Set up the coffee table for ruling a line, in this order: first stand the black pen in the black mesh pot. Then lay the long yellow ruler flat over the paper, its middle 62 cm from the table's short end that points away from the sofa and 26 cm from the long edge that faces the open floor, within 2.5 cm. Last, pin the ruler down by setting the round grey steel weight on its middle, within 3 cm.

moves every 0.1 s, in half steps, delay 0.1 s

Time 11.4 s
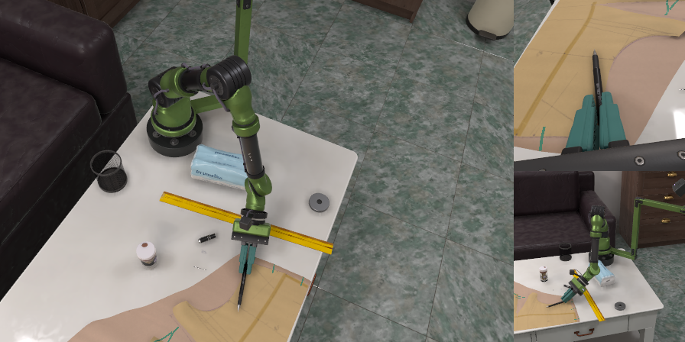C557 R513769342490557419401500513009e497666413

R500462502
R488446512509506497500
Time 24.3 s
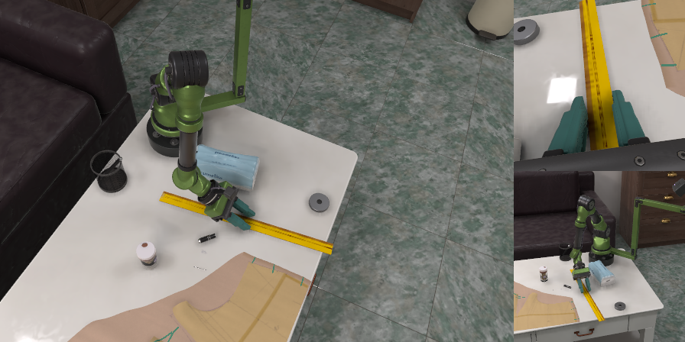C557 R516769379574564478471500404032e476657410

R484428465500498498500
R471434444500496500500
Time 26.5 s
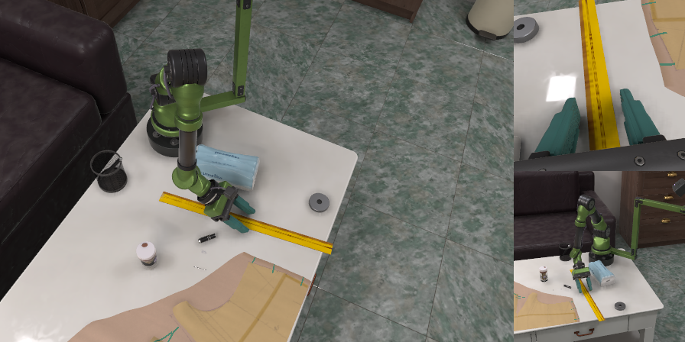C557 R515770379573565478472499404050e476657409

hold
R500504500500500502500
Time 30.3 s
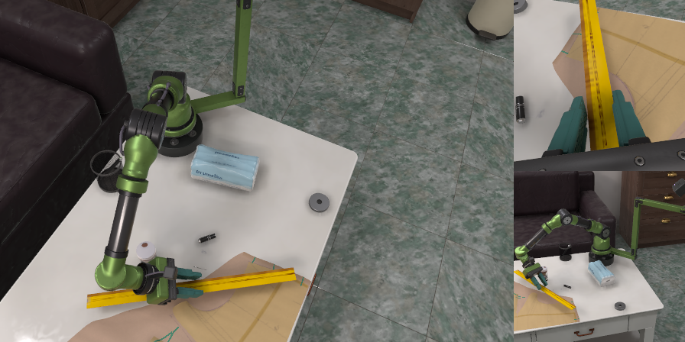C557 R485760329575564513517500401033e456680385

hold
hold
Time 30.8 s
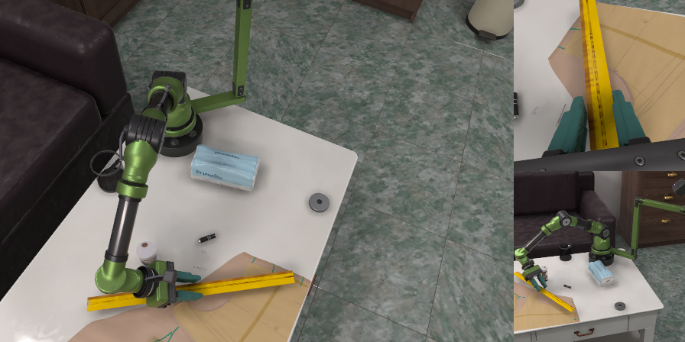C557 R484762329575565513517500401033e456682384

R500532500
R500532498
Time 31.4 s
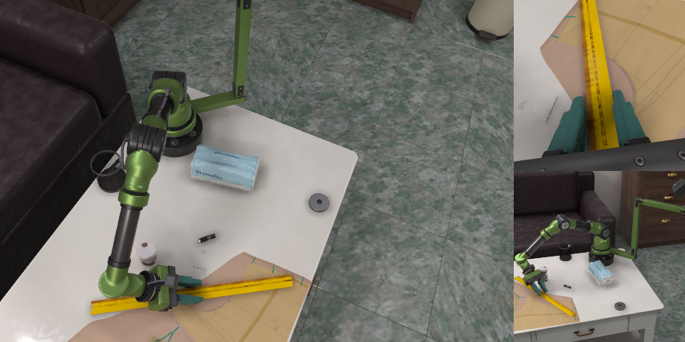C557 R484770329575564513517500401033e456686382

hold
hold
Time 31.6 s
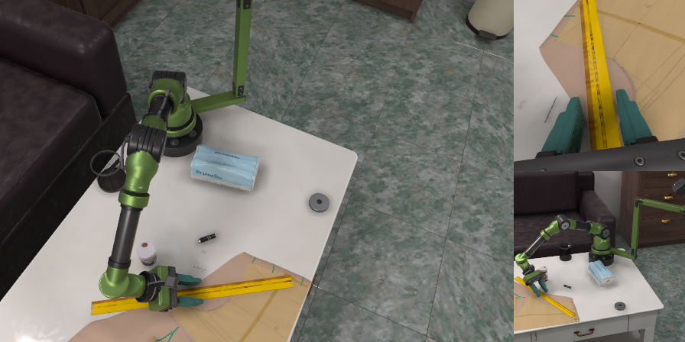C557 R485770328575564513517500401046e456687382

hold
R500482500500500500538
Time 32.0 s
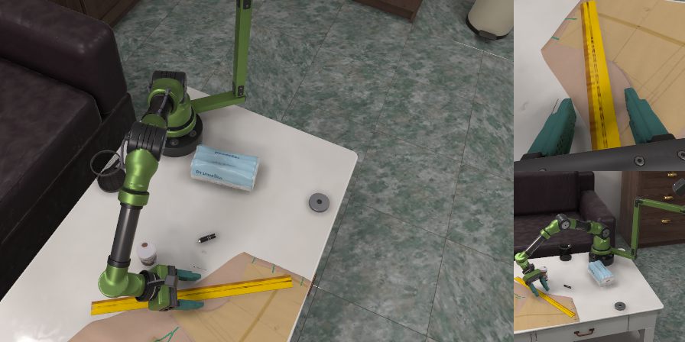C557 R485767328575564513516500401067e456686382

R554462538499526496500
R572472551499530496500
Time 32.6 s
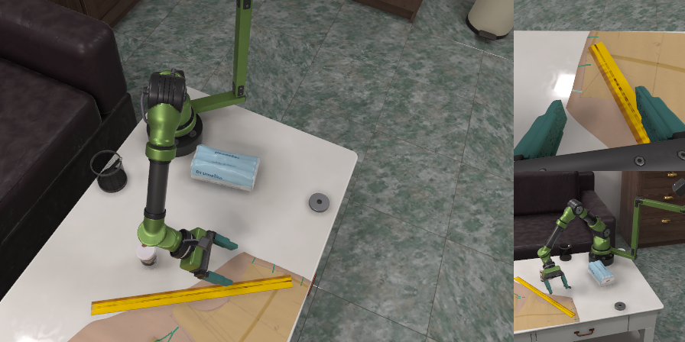C557 R506759345578561489487499401084e466664398

R581492567500518498500
R579492569500514498500
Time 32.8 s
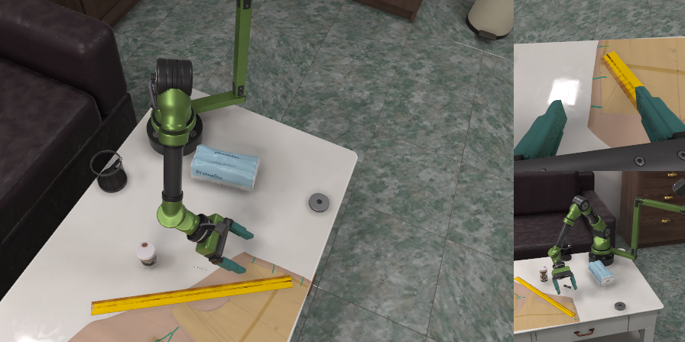C557 R515758352578561483479499402084e470659404

R579490571502512498500e532474550
R577490571502508500500
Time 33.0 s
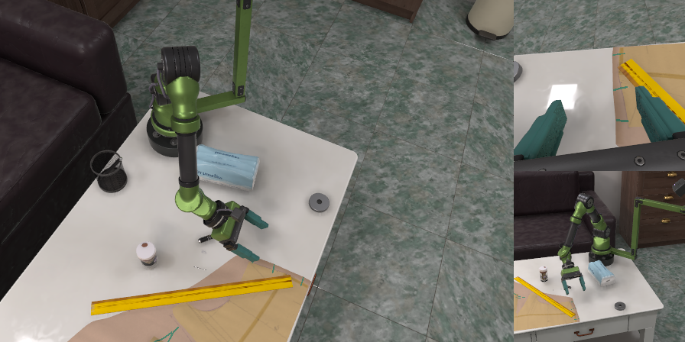C557 R524757360577560479474499404084e473656410

R576490573500504500500
R576488574500502498500
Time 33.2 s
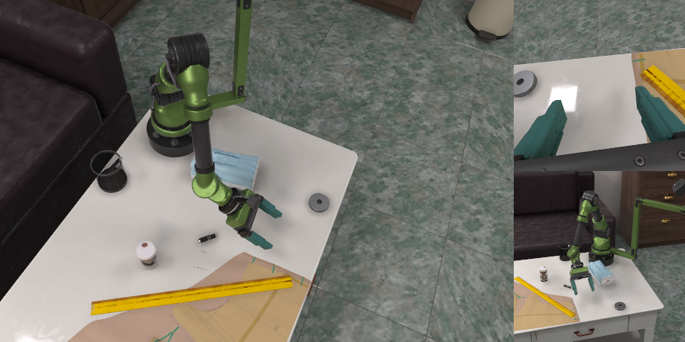C557 R533756368576560477471500404084e476653415

R578486575500498498500
R578484577500494498500
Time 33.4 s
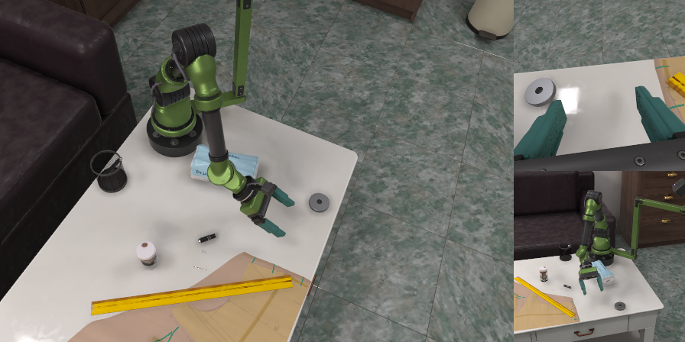C557 R541754376577560476471500404084e479652420

R576484576499492496500
R569486571499492496500
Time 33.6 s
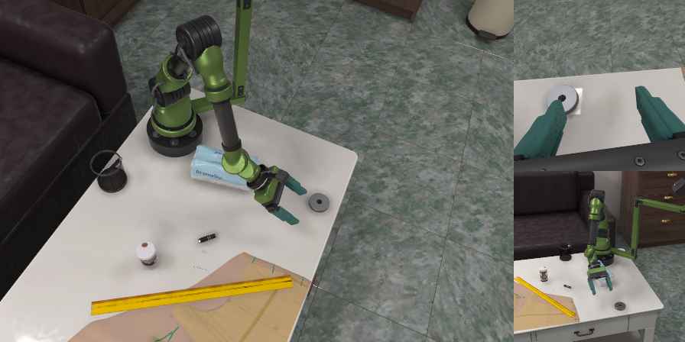C557 R550753384578559478473500404084e481650424

R561488566498492498500
R545492547500494498500
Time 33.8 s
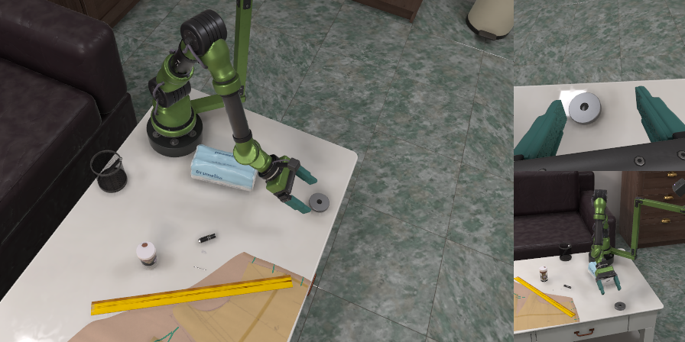C557 R558751392579558480476500403084e483650428

R527496529500498498500
R514500513
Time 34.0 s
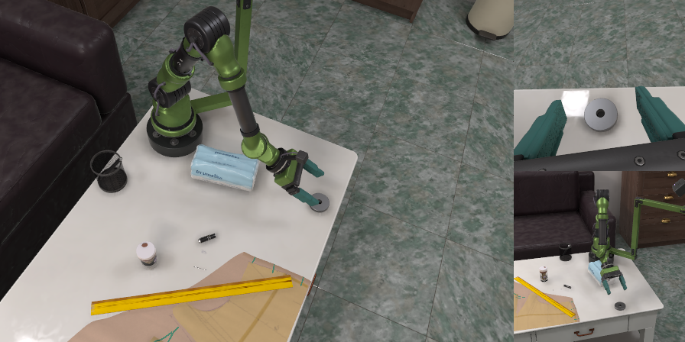C557 R562750397580558482477500403084e485650430

R504500503
hold
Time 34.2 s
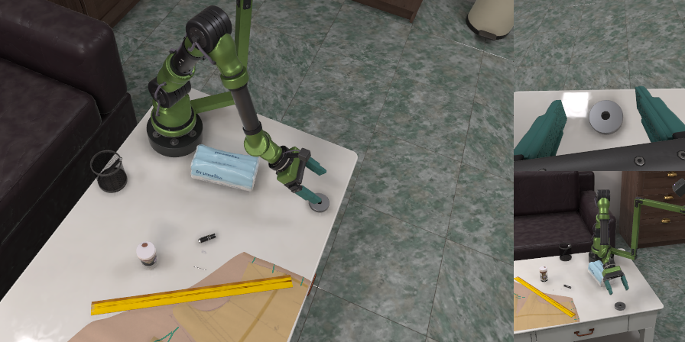C557 R563751398580557481477500403084e486650431

hold
R511514498500500500492
R519532495
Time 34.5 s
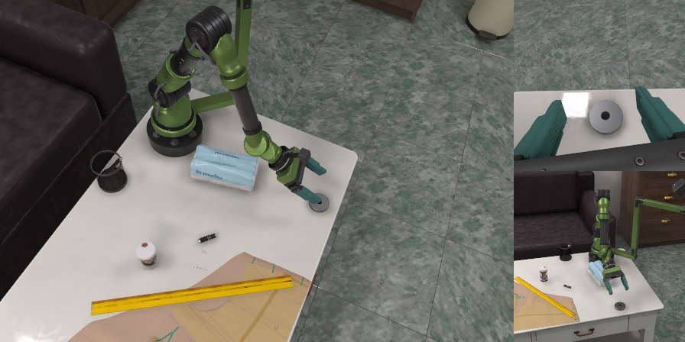C557 R563750398580557481477500403084e486650431

R523550494
R523564494
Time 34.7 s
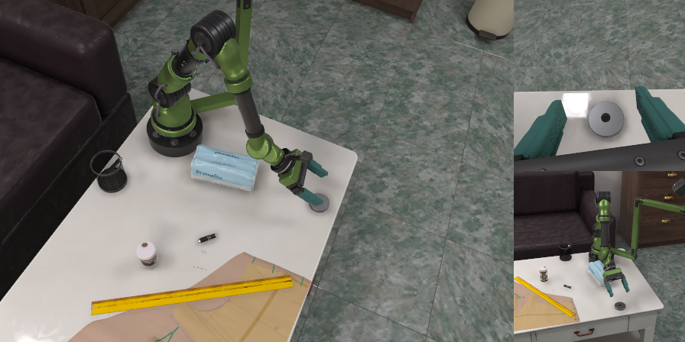C557 R565754397580557481477500403080e489652429

R515564497
R505552497e546538490
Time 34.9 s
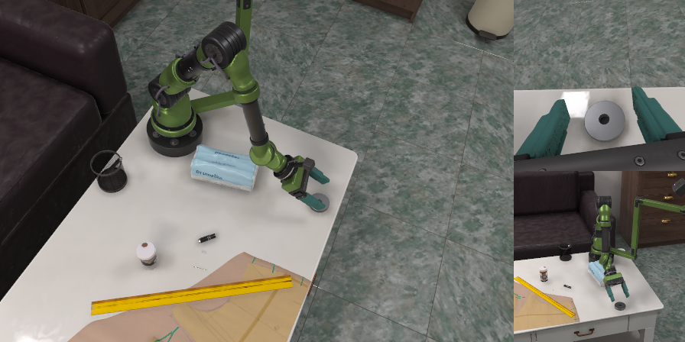C557 R568761397580557481477500403076e496657425

R500534498e533524500
R500516500
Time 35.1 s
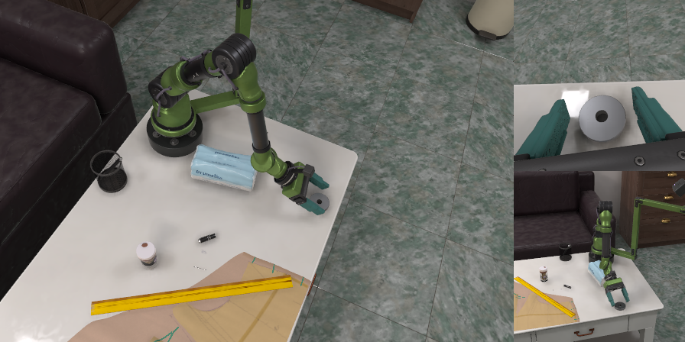C557 R568767396580557481477500403076e501661424

hold
R500502500
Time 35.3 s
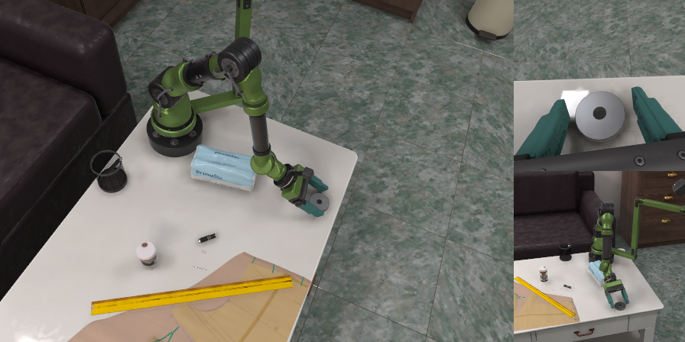C557 R569769396580557481477500403076e503663424

R500500502500500500460
R500500502500500500460
R500500500500500500460
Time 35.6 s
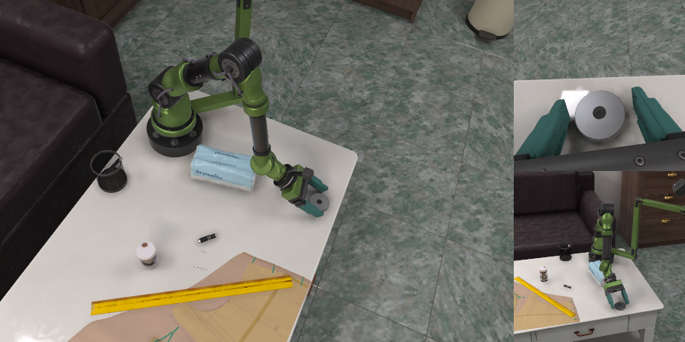C557 R568769396580557481477500403076e503663424

hold
R500500500500500500460
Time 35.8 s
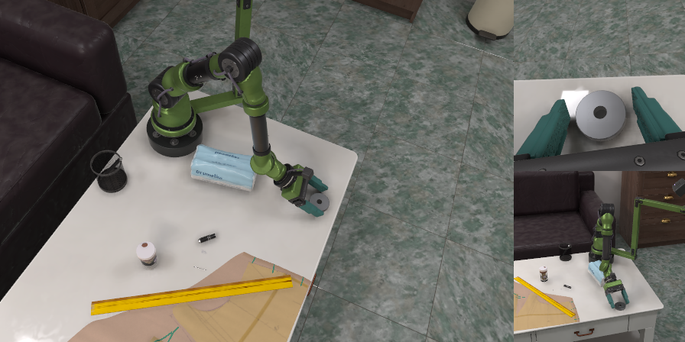C557 R568769396580557481477500403069e503663424

R500500500500500500490
R500500500500500500490
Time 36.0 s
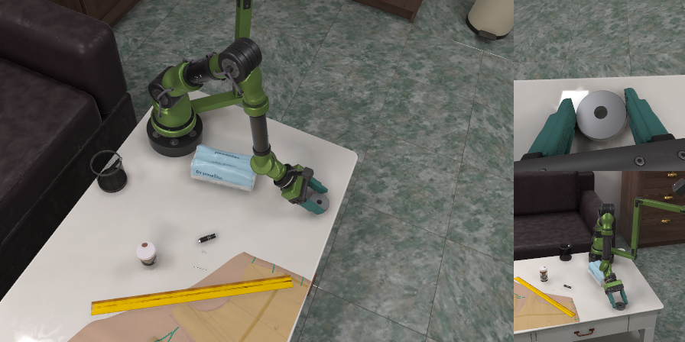C557 R569769396580557481477500403059e503663424

R500500500500500500490
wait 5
R500482500
R497464495500502500500
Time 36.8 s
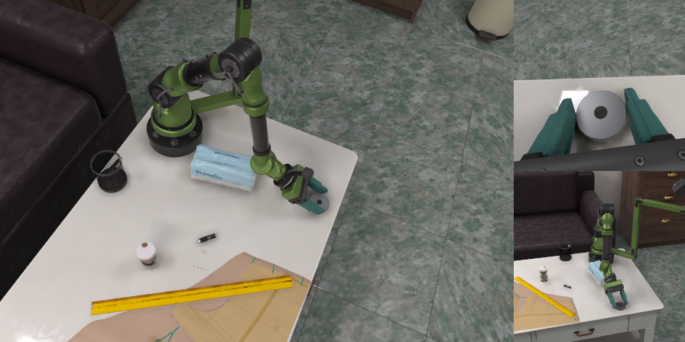C557 R568769396580557481477500403059e503663424

R476460475500510498500
R449466454500520498500
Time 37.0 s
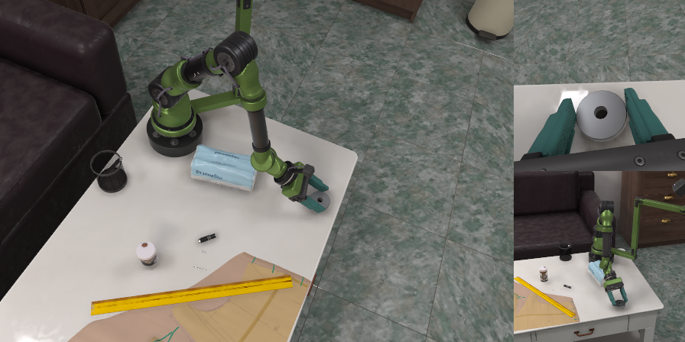C557 R568764395580557480476500403059e500660425

R430480437500526500500
R422494427500528500500
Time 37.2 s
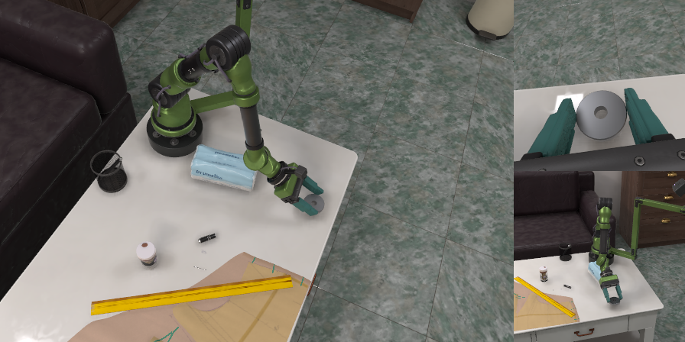C557 R561761389578557473467500406059e496657426

R418500424500530500500
R418500424500532500500
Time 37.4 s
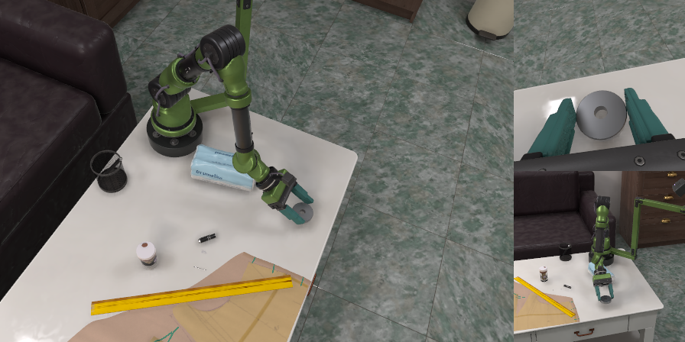C557 R552761381574557465457500410059e493656425

R416500424500532500500
R414500424500534500500
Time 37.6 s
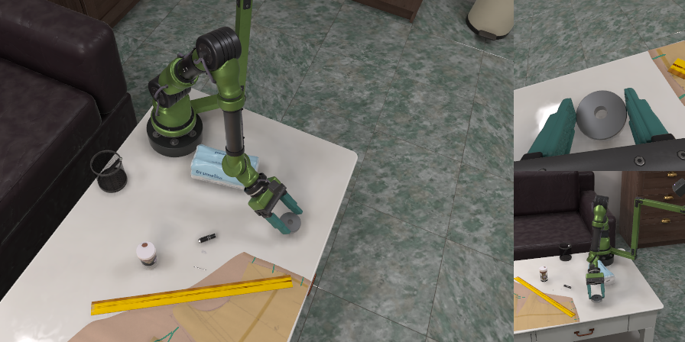C557 R542761373569557456446500416059e491655423

R414498426500534500500
R414498426500534500500
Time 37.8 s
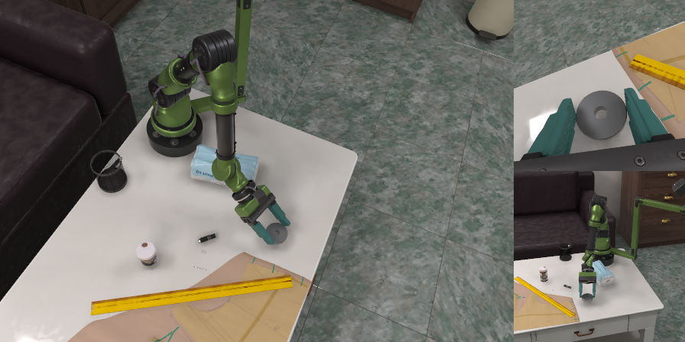C557 R533761364563557447436501423059e489655421

R413498428500534500500
R413498428500536500500
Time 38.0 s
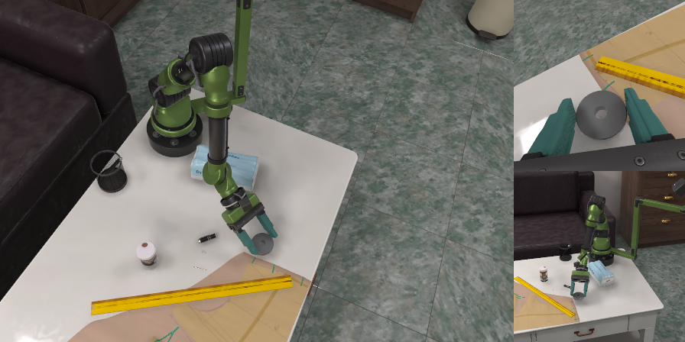C557 R523761356556557440426501432059e487655419

R411498427500536502500e485504479
R411498429500536502500e483506479
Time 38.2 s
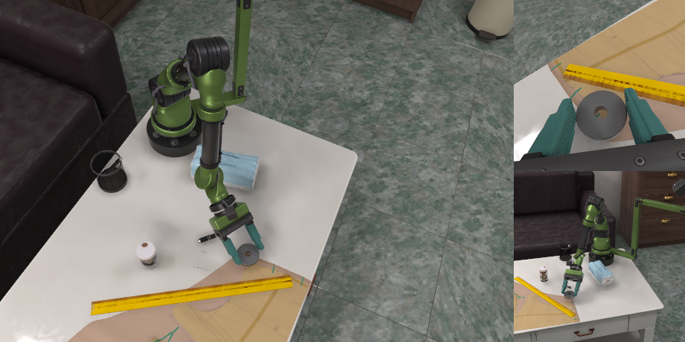C557 R513761348547557433418501443059e486656417

R411498431500536500500
R410498433500534500500
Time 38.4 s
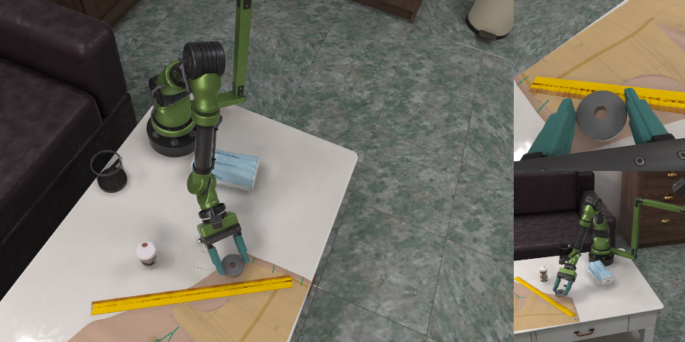C557 R503761340537558427411500455059e484656415

R415498438498530500500
R424500446498528500500
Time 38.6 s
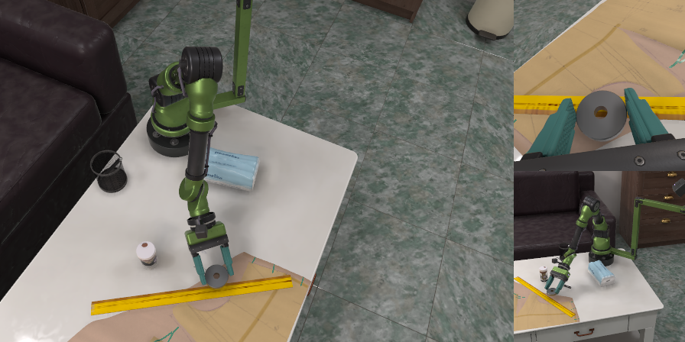C557 R493761333527557423406500467059e483658412

R444500462500520500500
R467502478500512500500
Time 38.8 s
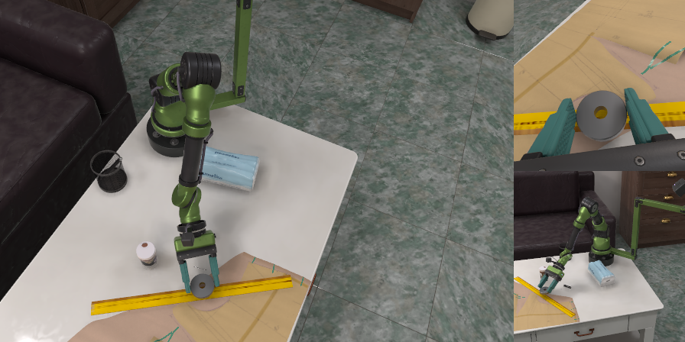C557 R486761327520557420403500476059e483659410

R484500489
hold
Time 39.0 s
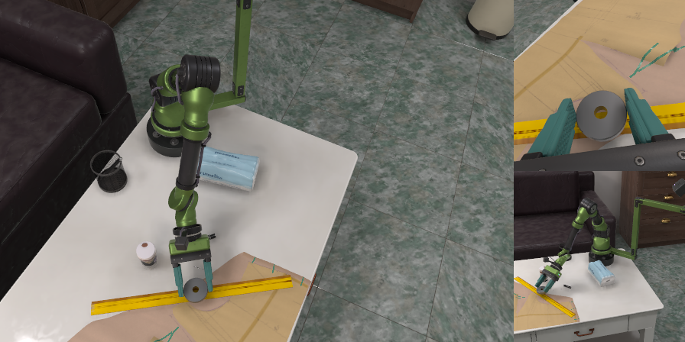C557 R483761325517557420402500480059e482660408

hold
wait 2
R502510500
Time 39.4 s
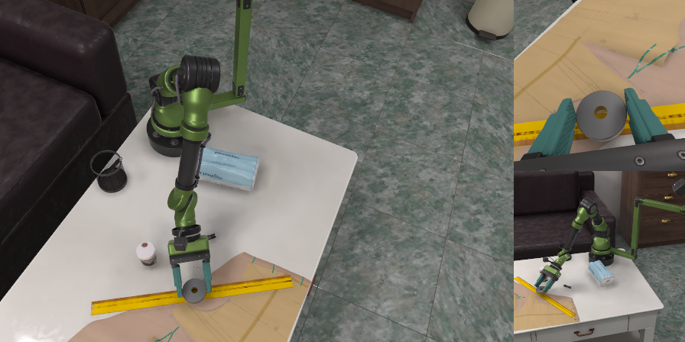C557 R482761325517557420402500480059e482660408

R502522502
R500530502
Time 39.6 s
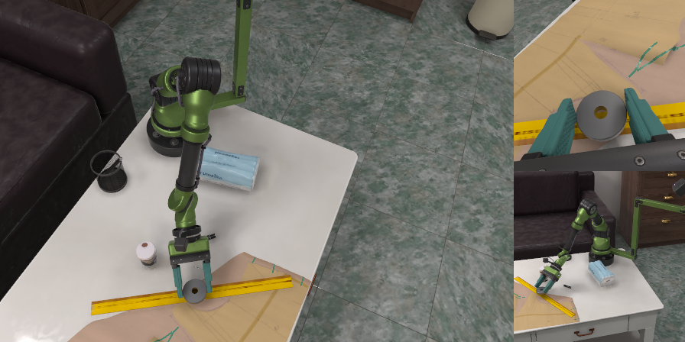C557 R483763325517557420402500479059e483661407

R498530500
R500522500
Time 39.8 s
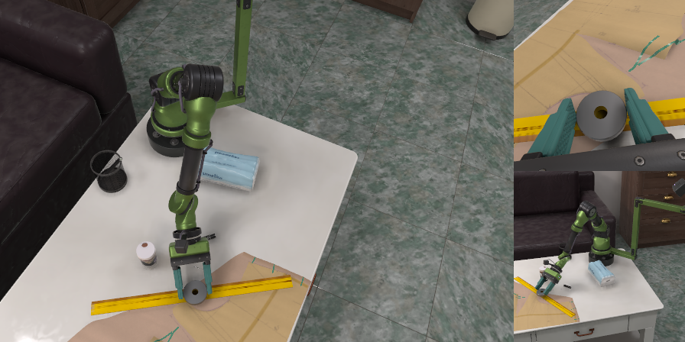C557 R483766326517557420402500479059e484663405

R500510500
hold
